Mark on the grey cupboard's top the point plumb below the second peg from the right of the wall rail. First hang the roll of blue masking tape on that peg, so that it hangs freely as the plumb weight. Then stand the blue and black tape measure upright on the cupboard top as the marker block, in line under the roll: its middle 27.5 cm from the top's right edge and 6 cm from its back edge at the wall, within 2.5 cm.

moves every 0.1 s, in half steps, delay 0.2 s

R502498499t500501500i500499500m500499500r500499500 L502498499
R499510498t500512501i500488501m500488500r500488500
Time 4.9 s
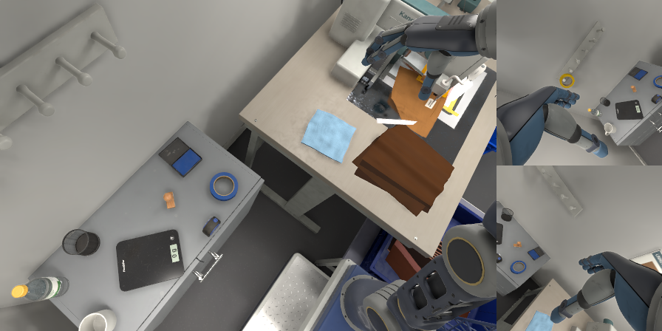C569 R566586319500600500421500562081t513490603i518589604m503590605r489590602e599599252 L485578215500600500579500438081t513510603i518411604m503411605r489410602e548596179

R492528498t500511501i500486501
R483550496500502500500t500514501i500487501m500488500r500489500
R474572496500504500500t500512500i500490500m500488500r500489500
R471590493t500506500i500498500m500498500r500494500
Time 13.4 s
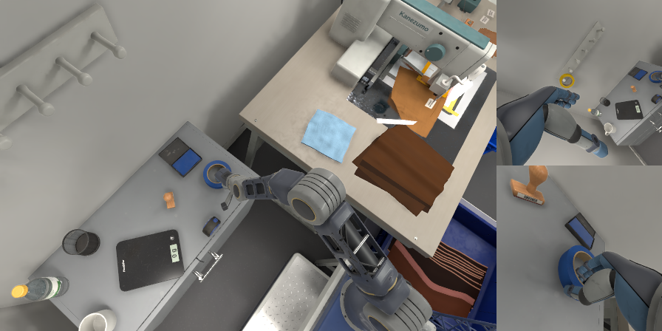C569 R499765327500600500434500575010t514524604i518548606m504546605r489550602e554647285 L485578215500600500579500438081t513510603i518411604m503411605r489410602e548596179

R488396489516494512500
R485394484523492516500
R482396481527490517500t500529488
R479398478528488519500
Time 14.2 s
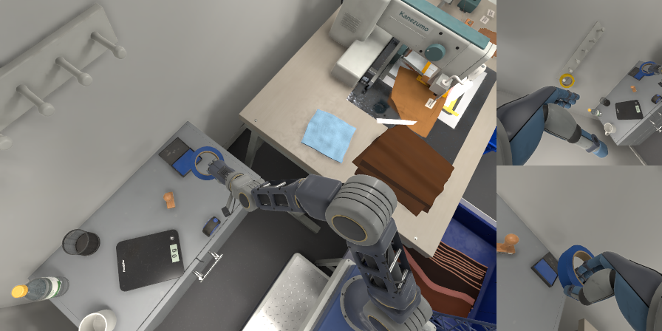C569 R491721322478593530430464561010t514524604i518548606m504546605r489550602e567620272 L485578215500600500579500438081t513510603i518411604m503411605r489410602e548596179

R480400481528488519500
R480400481528488521500
R480402481528488521500
R480402483528490519500
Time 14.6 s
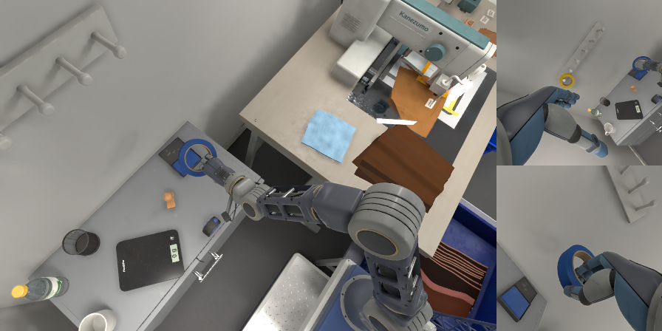C569 R486698319462580546432442544010t514524604i518547606m504546605r489550602e572613265 L485578215500600500579500438081t513510603i518411604m503411605r489410602e548596179

R480402483528490519500
R478400480528488519500
R478400480528488519500
R480402483528488521500
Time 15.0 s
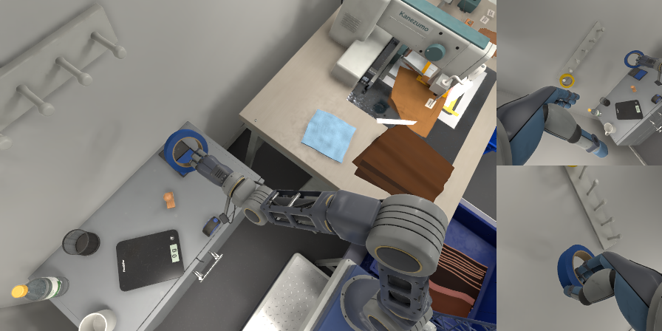C569 R481676315447562558438425524010t514524604i518547606m504546605r489550602e575608259 L485578215500600500579500438081t513510603i518411604m503411605r489410602e548596179

R480402483528488521500t500530487m500492496r501496499
R480402483530488520500
R480402483530488520500
R481408485526490519500
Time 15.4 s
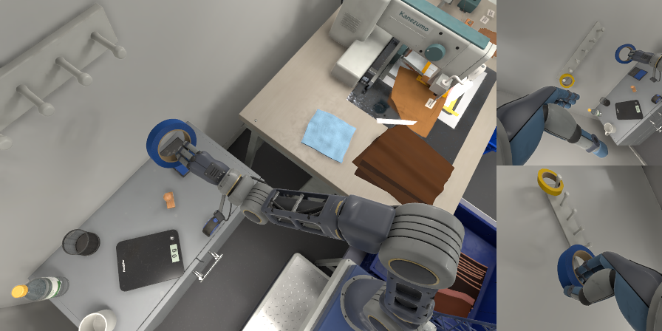C569 R475654312434540564449414501010t513524604i518547606m504546605r490550602e577606256 L485578215500600500579500438081t513510603i518411604m503411605r489410602e548596179

R483416487522490518500
R486434488519492513500
R492454492514494510500e502504507
R495468495509496506500
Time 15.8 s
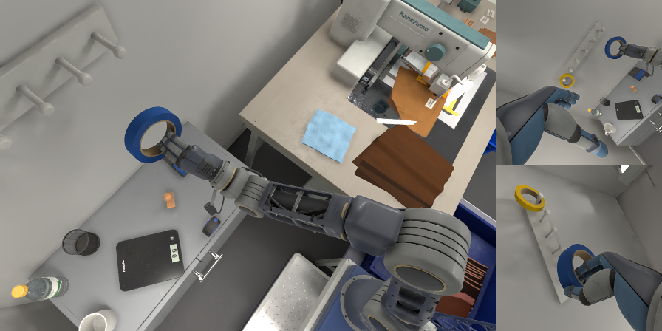C569 R470634309425518564461410480010t513524604i518547605m503546605r490551602e578605255 L485578215500600500579500438081t513510603i518411604m503411605r489410602e548596179

R499480498505498503500
R499488496503500503500
R501492496501500502500
hold
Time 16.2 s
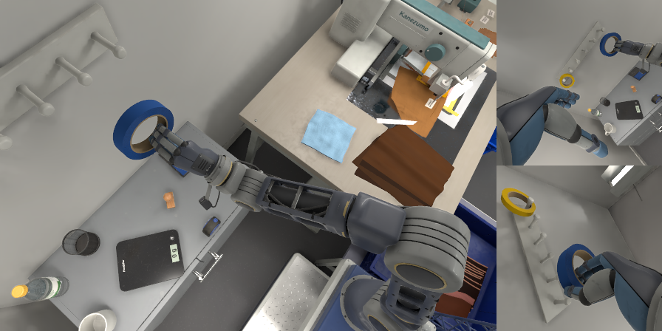C569 R468628308423511563465410474010t513524604i518547605m503546605r490551602e578606256 L485578215500600500579500438081t513510603i518411604m503411605r489410602e547597179

hold
hold
R489498512t500524490i498484492m501494497
R471496526500498500500t499520493i498486494m500495498r500497499
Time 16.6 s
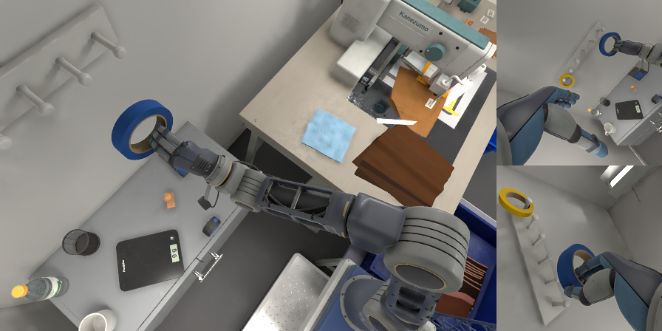C569 R468628308423511563466410473010t513524604i518547605m503546605r490551602e578606256 L485578215500600500579500438081t513510603i518411604m503411605r489410602e547597179

R451496539t498518495i498488495m500496499
R438494550500498502500t499517495i498490496m500497499
R431494555501498502500t500515496i500491497
R431496555i500492497m500498499r500498499
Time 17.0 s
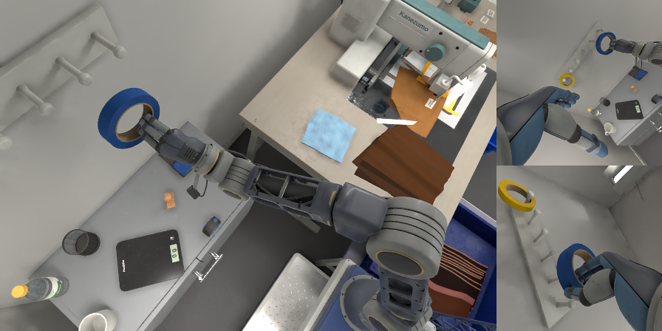C569 R458627317422511562466410473011t511522605i517546605m503546605r490551602e571612263 L485578215500600500579500438081t513510603i518411604m503411605r489410602e547597179

R438498548500498500500t500514496i499493497
R446498542i499493497
R449498539t500513496
R454500536t501513497
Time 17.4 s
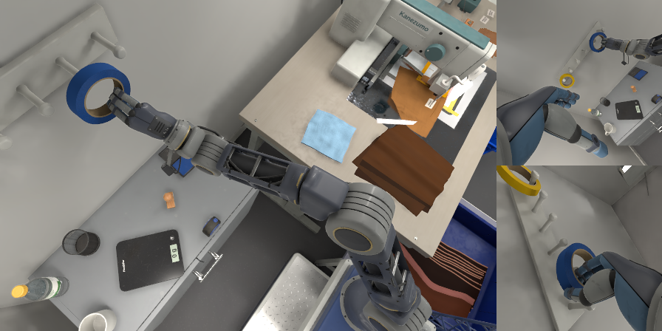C569 R444627328421510561467410472011t511522605i517546605m503546605r490551602e560625271 L485578215500600500579500438081t513510603i518411604m503411605r489410602e547597179

R464508528i500494498
R475516518
R487522509t501513497r500499500
R497522503
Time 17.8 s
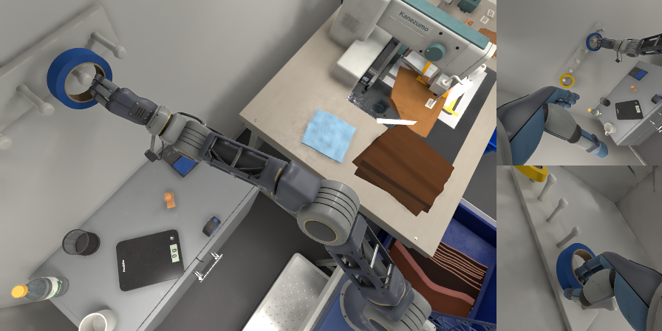C569 R435630335421510561467410472012t511522605i518546605m503546605r490551602e551637275 L485578215500600500579500438081t513510603i518411604m503411605r489410602e547597179

R502514499
R502502499t501512497r500498499
hold
hold
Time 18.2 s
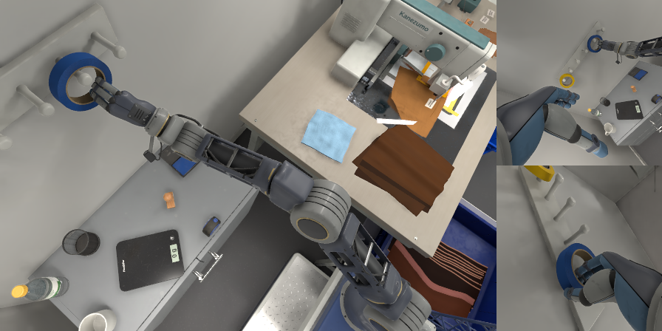C569 R434633336421510561467410472012t511522605i518546605m503546605r490552603e550639276 L485578215500600500579500438081t513510603i518411604m503411605r489410602e547597179

hold
R502502499
R504504499
R504506499
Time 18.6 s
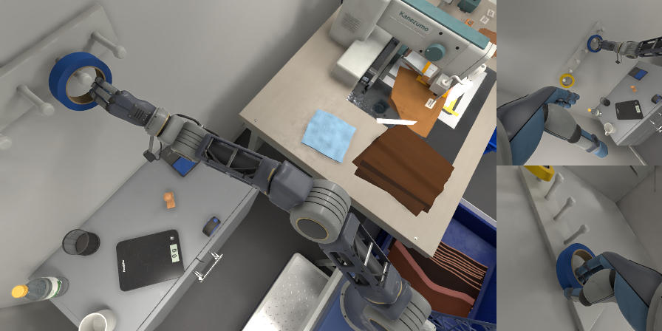C569 R434633336421510561467410472012t512522605i518546605m503546605r489551602e550639276 L485578215500600500579500438081t513510603i518411604m503411605r489410602e547597179

R502508499
R502498499i499492497
hold
hold
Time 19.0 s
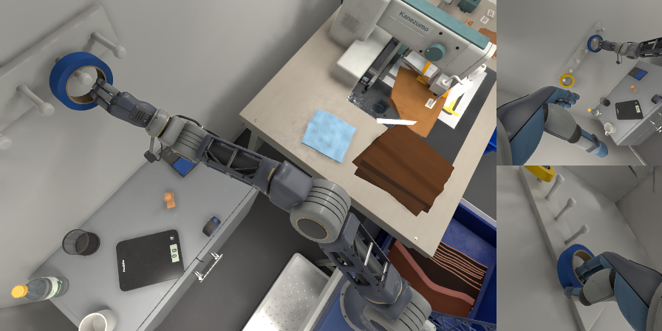C569 R434634336421510561467410472012t512523604i518548606m503547606r489552602e550639276 L485578215500600500579500438081t513510603i518411604m503411605r489410602e547597179

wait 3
Rt501510498
Rt500505499i500496498m500499499r500499500
Rt500499500i500501500m500501500r500501500
Rt500498500i500503500m500503500r500503500
Rt500496500i500504500m500505500r500505500
Rt500489500i500514500m500515500r500509500
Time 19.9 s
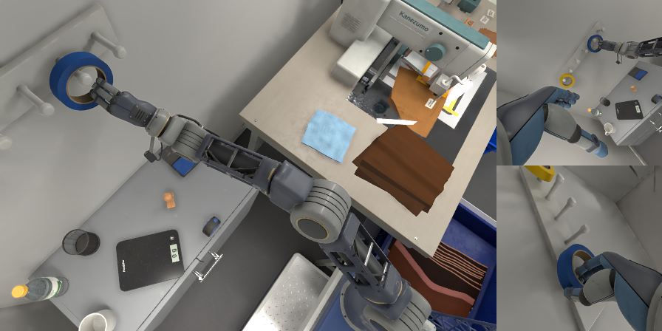C569 R435634336421510561467410472015t512521605i518549606m503548606r489553602e550639276 L485578215500600500579500438081t513510603i518411604m503411605r489410602e547597179

Rt500491500i500514500m500513500r500509500
Rt500497500i500510500m500510500
hold
Rt501503500
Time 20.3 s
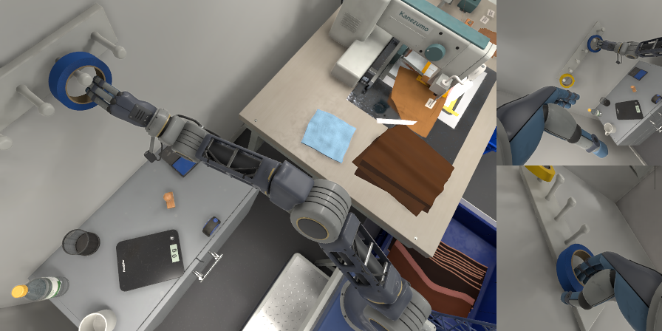C569 R435634336421510561467410472036t512513605i518562606m503561606r489562602e550639276 L485578215500600500579500438081t513510603i518411604m503411605r489410602e547597179

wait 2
R505496497
R517496488t500489500i500511500m501511500r500511500
R533498475
R549498463
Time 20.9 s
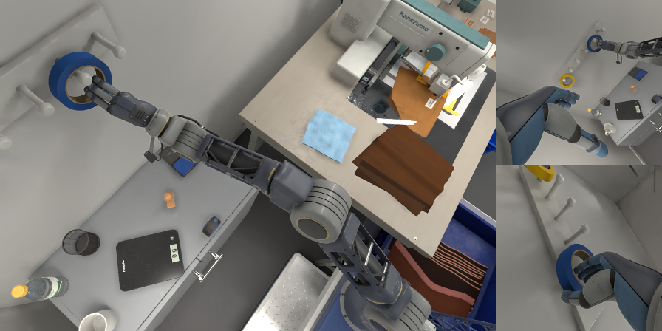C569 R435634336421510561467410472034t513516605i518563606m503563606r489563602e552637275 L485578215500600500579500438081t513510603i518411604m503411605r489410602e547597179

R561498455
R566504451498500500500
R568512451492500498500
R566528453485498494500
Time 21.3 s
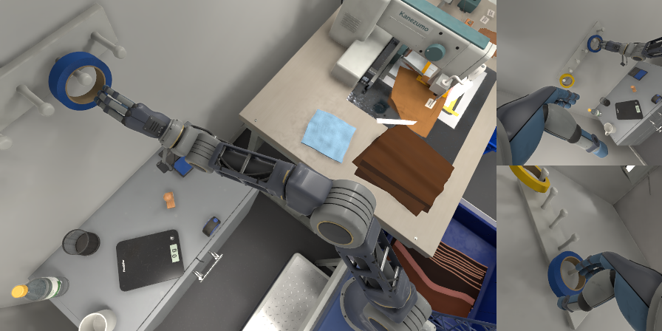C569 R446634327421510561467410473055t513505605i518573606m504573606r489574602e561623270 L485578215500600500579500438081t513510603i518411604m503411605r489410602e547597179

R560542459480496491500
R549556471472494489500
R538564481468494490500
R533568484466496489500
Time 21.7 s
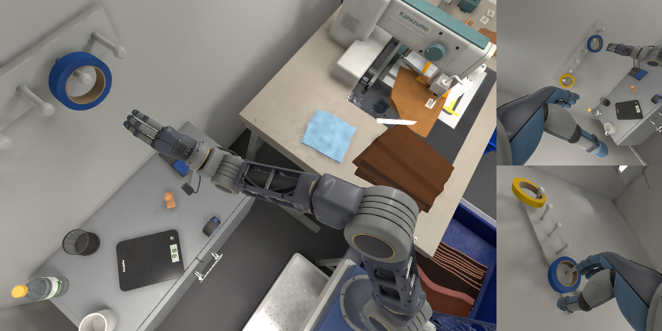C569 R459642317421521557463408483056t513505605i518574606m504573606r489574602e570614265 L485578215500600500579500438081t513510603i518411604m503411605r489410602e547597179

R531568483466496487500
R533568485466494487500
R533570485464494487500
R533570485464494487500
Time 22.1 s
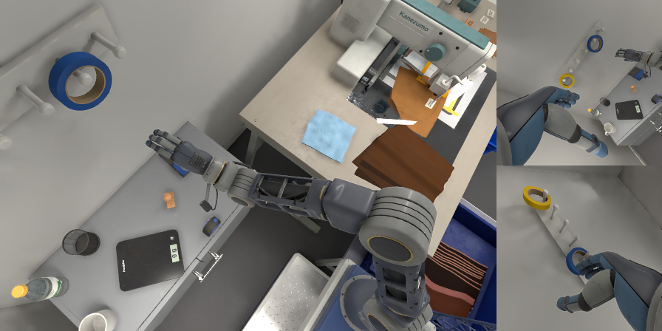C569 R466658313422541546456410506056t513505605i518574606m504573606r489574602e574612266 L485578215500600500579500438081t513510603i518411604m503411605r489410602e547597179

R531570485466494487500
R531570485466494487500
R533570485466496487500
R533570485466496487500
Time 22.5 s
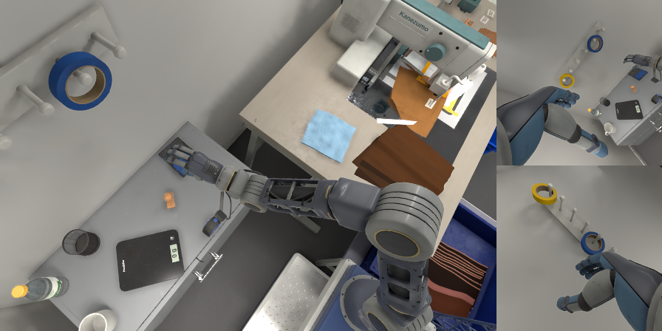C569 R473675309424559529448419527056t513505605i518574606m504573606r489574602e576613268 L485578215500600500579500438081t513510603i518411604m503411605r489410602e547597179

R531570485466494487500
R531570485466494487500e515520539
R532570487466494489500e516524543
R532570487466494489500e512528542
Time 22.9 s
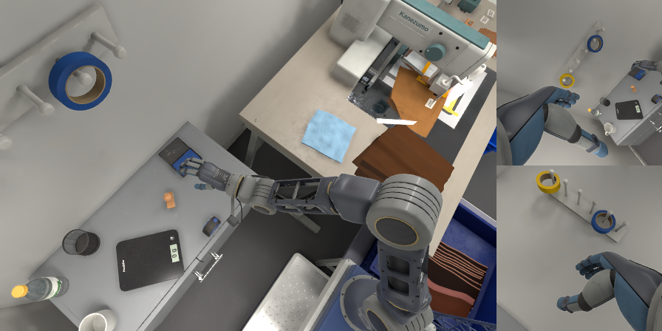C569 R479691306429570509440434545056t513505605i518574606m504573606r489574602e579616275 L485578215500600500579500438081t513510603i518411604m503411605r489410602e547597179

R531570485466494487500e512530542
R531572485466494487500e515536547
R531572485466496487500
R532572487466496487500
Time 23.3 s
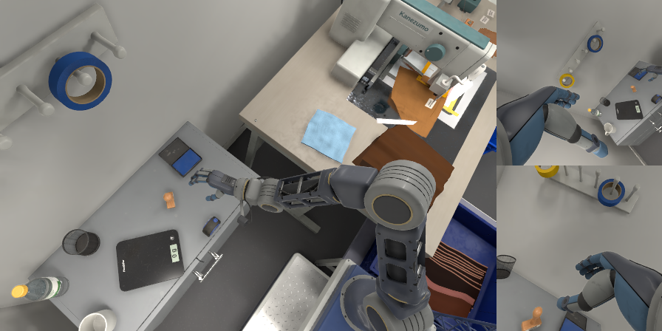C569 R486708302436575486433453557056t513505605i518574606m504573606r489574602e582623284 L485578215500600500579500438081t513510603i518411604m503411605r489410602e547596179

R530572487466494487500
R530574487466494489500
R530572487466494489500
R530566489468496488500
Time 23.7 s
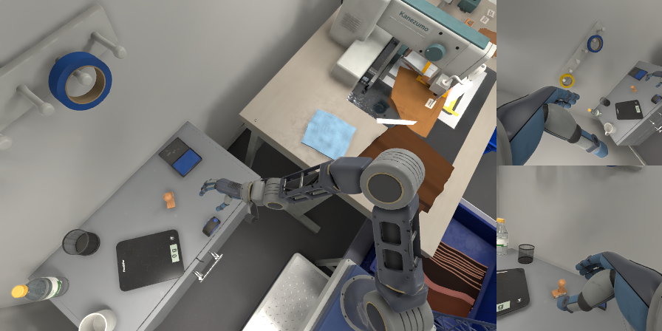C569 R493724298443574464427475564056t513505605i518574606m504573606r489574602e587634296 L485578215500600500579500438081t513510603i518411604m503411605r489410602e547597179

R526558488472496489500
R519544490479496493500
R514528495488498497500
R507512496494500499500
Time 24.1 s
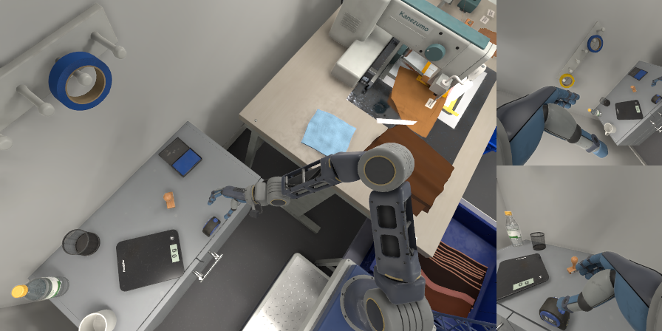C569 R498738295450567446424496565056t513505605i518574606m504573606r489574602e595649306 L485578215500600500579500438081t513510603i518411604m503411605r489410602e547597179

hold
hold
hold
R500508500e500512500 L502508499e498512501
R500524500e500528500 L502526499e498528501
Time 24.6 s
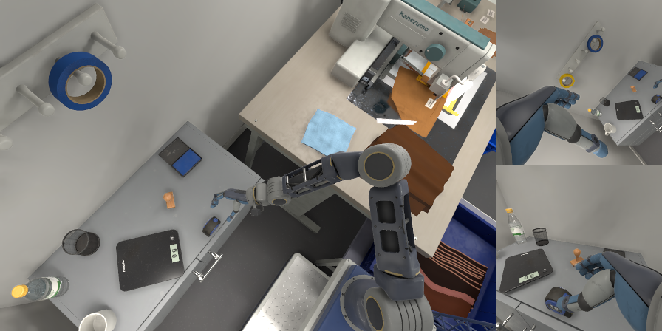C569 R500741294451566443424500565056t513505605i518574606m504573606r489574602e596651307 L485578215500600500579500438081t513510603i518411604m503411605r489410602e547597179

R502538499e500540500 L503540497e502540499
R502542499e500544500 L503544497e507540498
R500540498e500544500 L503542497e502540499
R500532498e500536498 L502532499e488542505
